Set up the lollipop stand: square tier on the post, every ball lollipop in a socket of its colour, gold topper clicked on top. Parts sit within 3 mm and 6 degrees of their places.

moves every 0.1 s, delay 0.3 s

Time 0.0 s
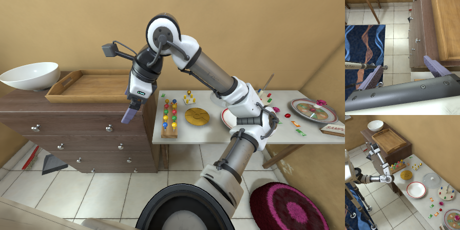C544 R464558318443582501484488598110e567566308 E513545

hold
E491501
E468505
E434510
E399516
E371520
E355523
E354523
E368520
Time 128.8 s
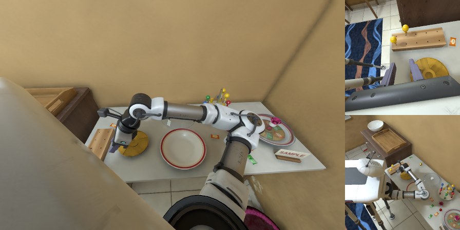C543 R438600309439578487481501598036e564575314 E534544

R488502494
hold
R499500500500500500500
R500500500
hold
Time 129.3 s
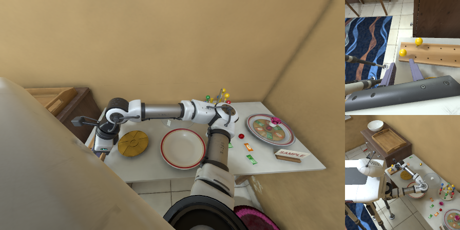C543 R425602302441578479466500594036e547574324 E534544

hold
R492508498
R484516496
R476524493
R474526493
R478522492
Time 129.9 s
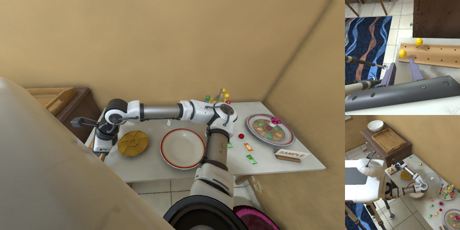C543 R421605301441578479466500594036e544575325 E534544

R485515494
R493508497
R497503499501500501500
hold
R500500500500500500484
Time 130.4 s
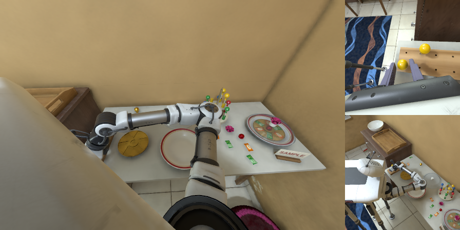C543 R412614298441578479466500594036e535577328 E534544

hold
hold
hold
hold
hold
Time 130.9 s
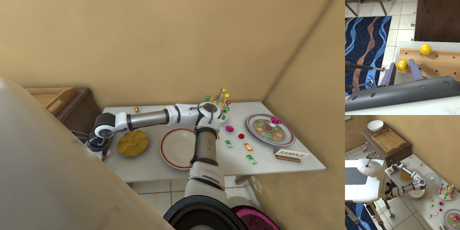C543 R412614298441578479466500594036e535577328 E534544

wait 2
R500489500
R500478500
R500471501500502500500
R502472502500504500500
R511476507500509500500
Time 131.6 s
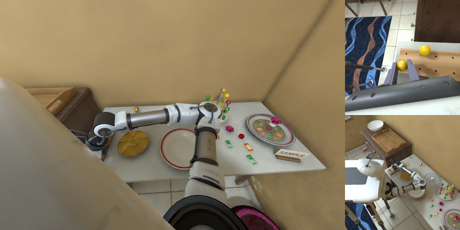C543 R412612298441578479466500594025e535576328 E534544

R522480513499513500500
R534484521499516499500e540493486
R542487525499518499500e547495480
R547489528499520499500
R550491529499520499500
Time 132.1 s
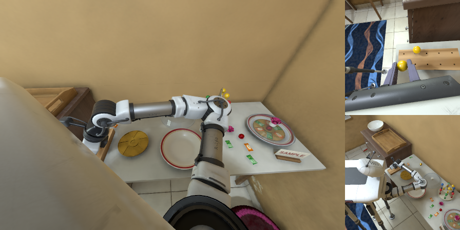C543 R420599303438578489483501599025e544568325 E534544

R551492530499520499500
R551493529499519499500
R551492529499519499500
R552492530499520499500
R552493530499520499500
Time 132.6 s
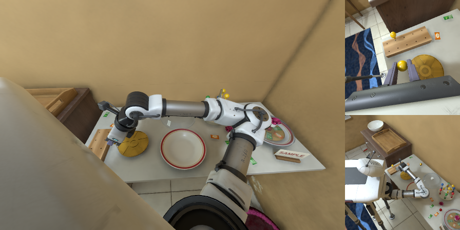C543 R442595316438578507514502599025e565567313 E534544

R552493529499520499500
R552492529499520499500
R552492529499520499500e522499464
R552493530499519498500e518499468
R552492530499520499500e515499470
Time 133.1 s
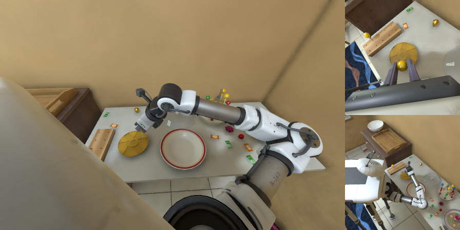C543 R469591330445579526547504588025e584567293 E534544

R553492529499520499500
R553492528499520499500
R554493529499520498500
R553493529500520498500
R553492528500520499500
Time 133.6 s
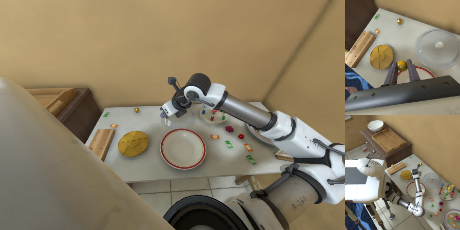C543 R495587345457581541574505567025e593566276 E534544

R554492528499520499500
R554492528499520499500
R553492528499519499500
R553492527500520499500
R554493527499520499500
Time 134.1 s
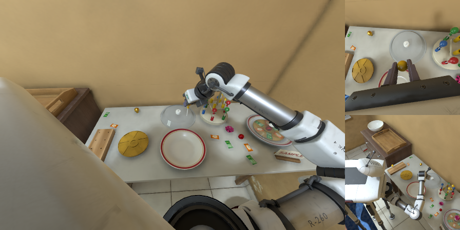C543 R523583359475582551592504538025e596562266 E534544

R553495528499520499500
R551498528499520499500e496493508
R546503528500519498500
R541507527500517498500
R530510522500514499500
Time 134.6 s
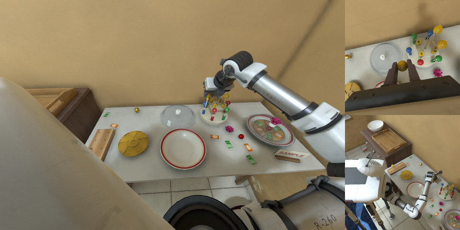C543 R550580372494583555600504505025e595557264 E534544

R519510516500510499500
R508507509500505499500
hold
hold
hold
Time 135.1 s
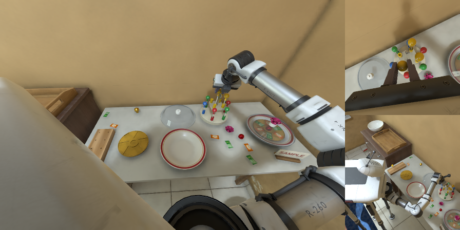C543 R566584383509584554598502481025e593555269 E534544

hold
R499502500
R499504500500500501500
R499505500
R500506500
R500506500
R500506500
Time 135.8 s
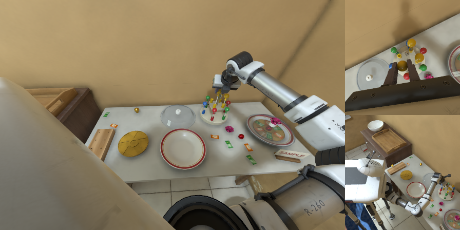C543 R566585383509584554598502480025e593555270 E534544

R500505500
R500505500
R500505500
R500506500
R500506500
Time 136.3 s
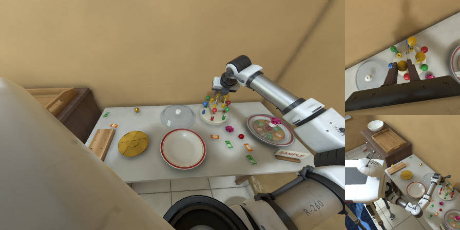C543 R566588383509584554598502480025e594557270 E534544

R500506499
R500506499
R499506500
R499505500
hold
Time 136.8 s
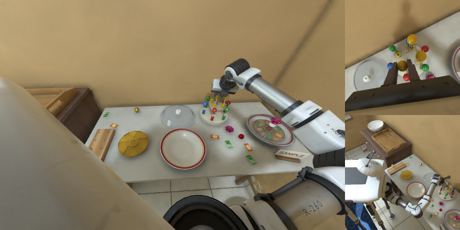C543 R566590383509584554598502480025e594558269 E534544

hold
hold
R500500500500500500511
hold
hold
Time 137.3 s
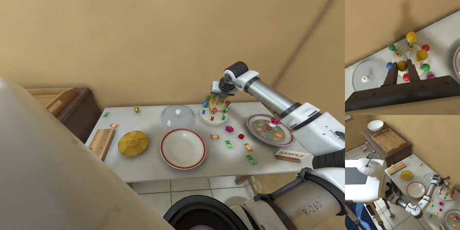C543 R566592383509584554598502480025e594559269 E534544

hold
hold
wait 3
R498493495
R494487489500498500500
R485484484500495500500
